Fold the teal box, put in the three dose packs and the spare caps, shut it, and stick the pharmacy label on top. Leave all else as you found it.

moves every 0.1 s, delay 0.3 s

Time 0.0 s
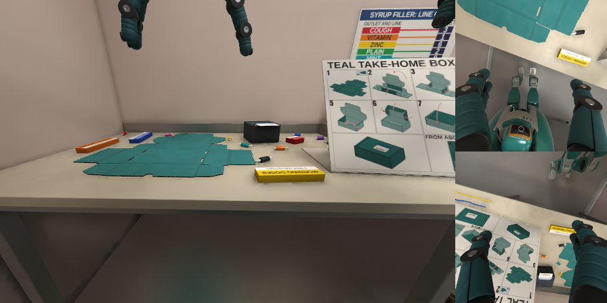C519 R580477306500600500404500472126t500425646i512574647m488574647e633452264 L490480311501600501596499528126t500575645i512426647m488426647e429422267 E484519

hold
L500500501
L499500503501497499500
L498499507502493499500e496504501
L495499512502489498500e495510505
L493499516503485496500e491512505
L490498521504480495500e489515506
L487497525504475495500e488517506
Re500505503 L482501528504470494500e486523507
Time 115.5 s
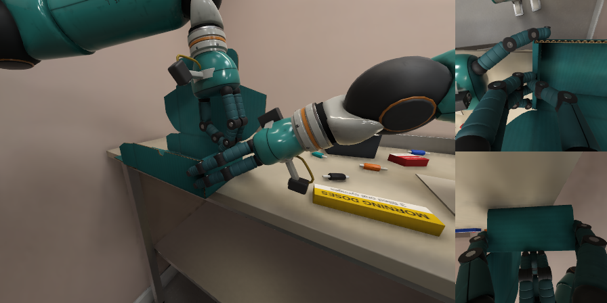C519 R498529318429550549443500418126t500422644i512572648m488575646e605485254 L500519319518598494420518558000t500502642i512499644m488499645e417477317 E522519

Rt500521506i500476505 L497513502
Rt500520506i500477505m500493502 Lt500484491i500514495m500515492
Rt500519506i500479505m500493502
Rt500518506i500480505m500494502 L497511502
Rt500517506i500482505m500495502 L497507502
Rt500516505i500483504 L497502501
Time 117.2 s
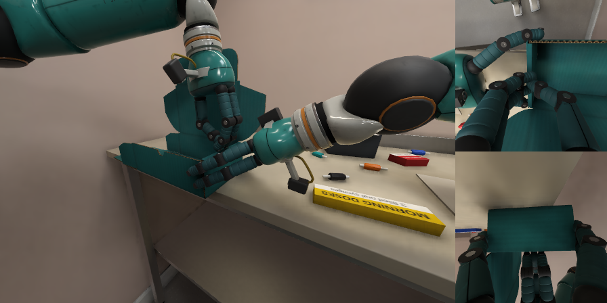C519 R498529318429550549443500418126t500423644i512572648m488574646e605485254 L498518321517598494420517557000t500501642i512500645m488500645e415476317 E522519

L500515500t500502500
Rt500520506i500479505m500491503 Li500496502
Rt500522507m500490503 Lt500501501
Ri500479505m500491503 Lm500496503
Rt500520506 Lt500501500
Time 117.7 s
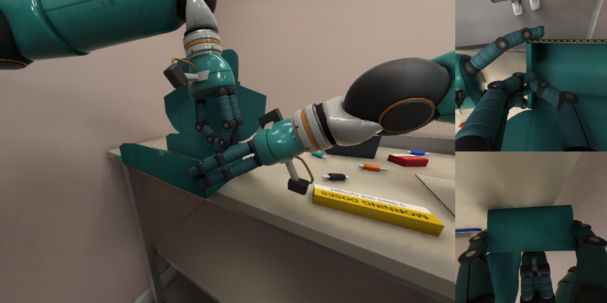C519 R498529319429550549443500418126t500421644i512571648m488575646e605486254 L498519321518598495420518558000t500505643i512500643m488500644e415477317 E522519

Rt500519506i500480505m500494502 L500511500t500503501i500494504m500494503
R500501502499500499500 L500503500t500517506i500476509m500476508
R500500502498500497500t500517506i500482505m500495502 L500493500t500554507i500443508m500444508
R499500501498500496500t500516506i500482505 L501484499t500568501i500423501m500426501
R498500502499500497500t500515505i500483504 L501480499t500558491i500428493m500437494
R501499504498498497500t500513503i500496500m500487503 L495480501501502499500t500532489i500463489
R506498507498497497500t500492497i500515495m500502499 L490484502501505497500t500516492i500485492m500481491
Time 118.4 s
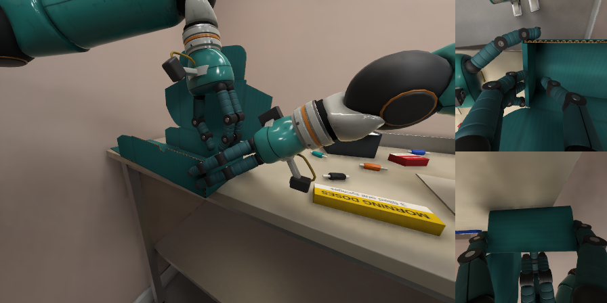C519 R499529318430553548443500418126t500423645i512571648m488575646e605483255 L498517321517598494420517557054t500539652i512469653m488468653e415476317 E522519

R510499511498496497500t500489496 L488486501501508496500t500507496i500488492m500483491
R509500510498495498500m500507498 L489490502501507497500m500488493
L494495501t500501499i500498498m500497498
Li500501501m500502501
Lt500497500i500502501
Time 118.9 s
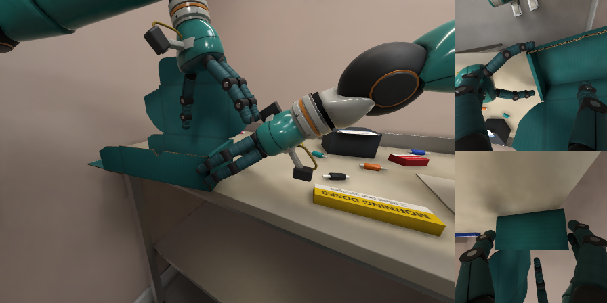C519 R501529321431558543447500415123t500429647i512569648m488571647e602473258 L494508322520598495425519564126t500586640i512416642m488416642e412472315 E522519

R500500500t500501500i500499500m500499500 L500500500t500497501i500502501
R502498498t500511500i500491500m500491500 L488499502501504498500
R506494495t500513500i500488500m500488500 L470497505503511495500m500501500
R508490492t500511500i500489500m500489500 L458496506505516494500
R509490491t500507500i500490500m500489500 L454496507505518493500
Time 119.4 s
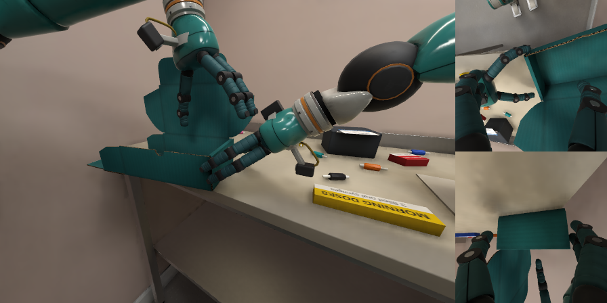C519 R502529322430559541449500414125t500428646i512571647m488571647e601467259 L493507322521598495427519566126t500584640i512417641m488416641e410471315 E522519

R509487492498502500500t500505500i500489500m500489500 L456497508505519492500
R508480494496506499500t500505500i500489500m500489500 L458499509505520492500
R503476498492511497500t500506500i500489500m500489500 L461500509506521492500
R496477503489516496500t500507500i500490500m500490500 L465502508507522491500
R491480505488518496500t500508500i500496500m500496500 L470503508507522491500
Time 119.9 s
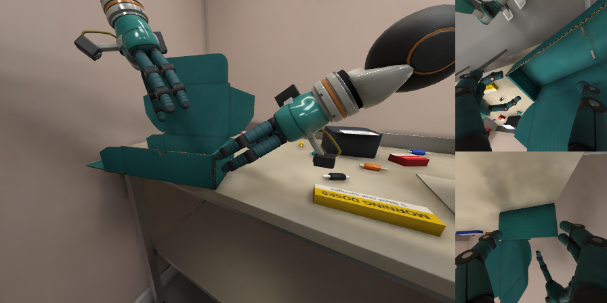C519 R507523318432560542447498415091t500444646i512552647m488552647e605463255 L471505326533594496454520586126t500584640i512417641m488417641e387465300 E522519

R488482506487519496500t500508500i500496500m500496500 L473504509507522491500
R487485507487519496500t500501500i500500499m500499500 L474504510506523491500
R486488507487519495500t500503500i500493499m500493499 L475505509506523491500
R484491507488519495500t500501500i500499500m500499500 L476505509507522491500
R482492508488519496500t500504500 L475505509507522491500
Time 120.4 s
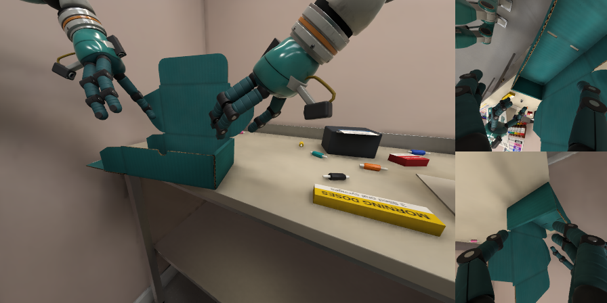C519 R504512320451574547423488438071t500454646i512542647m488542647e600455259 L454506331545589491495512599126t500584640i512417641m488417641e375453283 E522519

R482495508487518496500t500504499i500498500m500498500e459485515 L481504506505517493500
R482496508487518496500t500512499i500491499m500491499
R482498509488519495500t500503500i500499500m500499500
R482500509488519495500t500499500i500504500m500504500
R482501511488519496500
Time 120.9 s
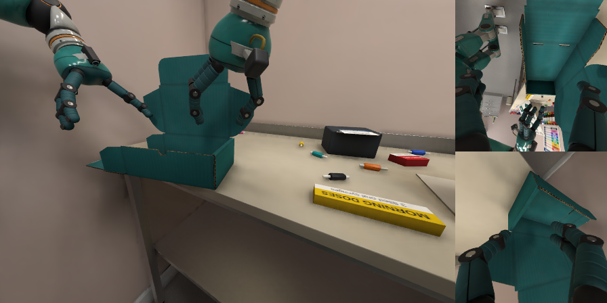C519 R496508324474588540405485472063t500458645i512538647m488538647e581446268 L442508335553583483531500595126t500584640i512417641m488417641e374451281 E522519

R482503513488518496500t500497500
R483507514488518496500
R484510515489517496500
R486514514491515496500
R489523511493512497500
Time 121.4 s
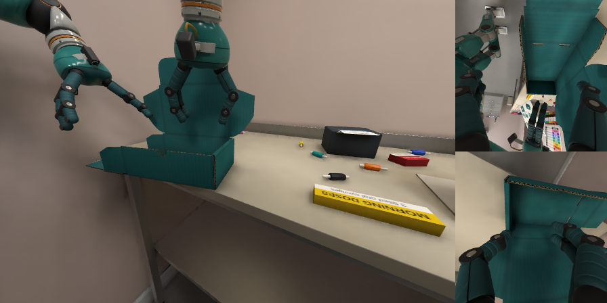C519 R488509329492596526401490506063t500459645i512540646m488540646e555445274 L442508335553583482531500595126t500584640i512417641m488417641e374451281 E522519

R494530508496508498500
R498533504498504499500
R500528502
R500516501
hold
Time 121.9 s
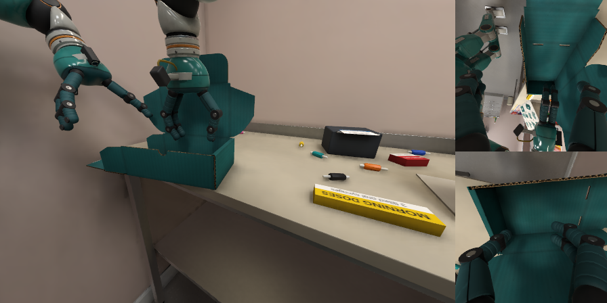C519 R481519334503599510405500531065t500458645i512540646m488540646e530457273 L442508335553583482531500595126t500584640i512417641m488417641e374451281 E522519

hold
hold
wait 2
R501499500
hold
hold
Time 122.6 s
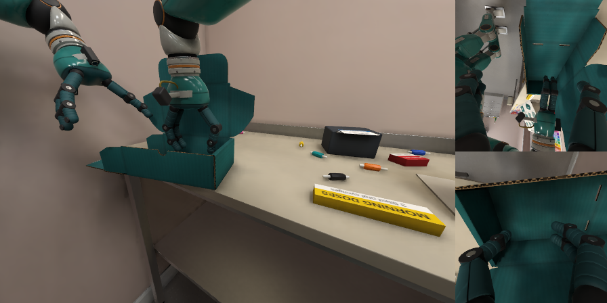C519 R481527335503599510405500532065t500458645i512540646m488540646e528462273 L442508335553583482531500595126t500584640i512417641m488417641e374451281 E522519

hold
R500508500500499500500
R500516501500498500500e499505499
R501519502500498500500
R501517502
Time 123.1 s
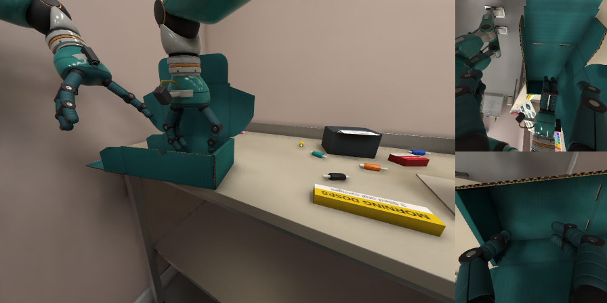C519 R481526335503599510405500532065t500458645i512540646m488540646e529462273 L442508335553583482531500595126t500584640i512417641m488417641e374451281 E522519

R501515501500499500500
R502511500
R509506500
R517502501 L500501501
R521500502 L505503507
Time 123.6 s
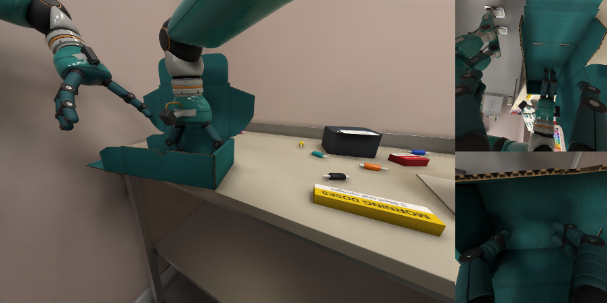C519 R481536335503599510404500529065t500458645i512540646m488540646e528466273 L442508335553583482531500595126t500584640i512417641m488417641e374451281 E522519

R521501502500501500500 L509505512500500499500
R521501502 L511506515500500498500
R521500502 L511506515
R521500501 L511506514499500499500
R521500501 L511505514499500498500
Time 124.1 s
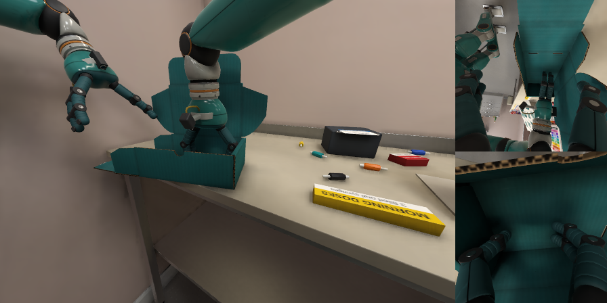C519 R490537336503599510405500530065t500458645i512540646m488540646e538465276 L445509338554582482531500595126t500584640i512417641m488417641e374457284 E522519

R521500501 L511506515
R520500501e516495501 L510506515500499499500
R520500502500501500500 L510506515500499499500
R519501502 L510506514500500499500
R511503501 L511506514500500498500
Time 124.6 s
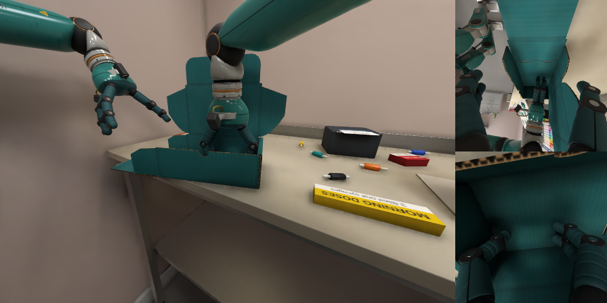C519 R502537337503599510405500530065t500458645i512541646m488540646e549464277 L451512346556580481531500595126t500584640i512417641m488417641e379469292 E522519

R502504501 L510505514
L506504508
R499504500i500500501
hold
hold
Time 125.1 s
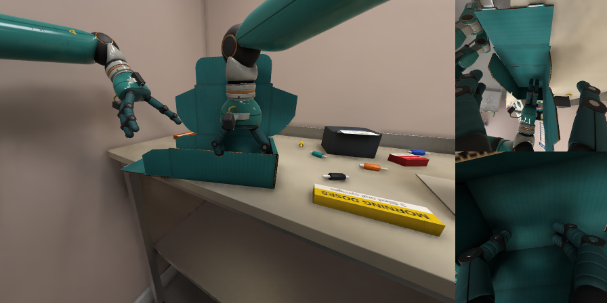C519 R507537337503599510405499531065t500458645i512540646m488540646e555463277 L456515353558579481531500595126t500584640i512417641m488417641e386476299 E522519

L505513491500496500500
Ri500501502 L511526480500493500500
Rt500501500i500502502 L514532477500493499500
L515529481500494499500
R500504500 L510518489
L503506497500499500500
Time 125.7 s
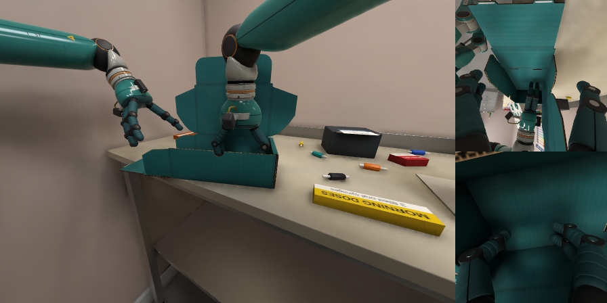C519 R507537337502599510405499531065t500458645i512539646m488540646e555463277 L459521349559579484526500597126t500584640i512417641m488417641e383477296 E522519

Ri500503501
hold
Lt500497503i500505503m500504503
Lt500489505i500513505m500512505
Lt500487505m500512505
Ri500504501 Lt500500499i500510503m500511503
